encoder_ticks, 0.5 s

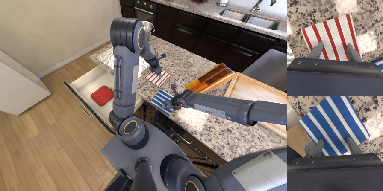R joints -28 41 19 116 132 -28 21, 347 99 942, 16 30 -94, 89 -46 0, 68. L joints -5 31 -29 100 19 31 122, 525 316 942, 34 -14 -93, -38 -93 0, 68. Torso joints 539. Camera 24 45 1536, 39 33 -86, 65 -76 0
1726,2515,2265,3364,3553,1734,2292,68,1990,2396,1719,3188,2268,2398,3435,68,539

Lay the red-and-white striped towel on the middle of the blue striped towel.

1727,2518,2264,3364,3552,1734,2291,68,1990,2236,1656,3407,2208,2345,3378,68,538
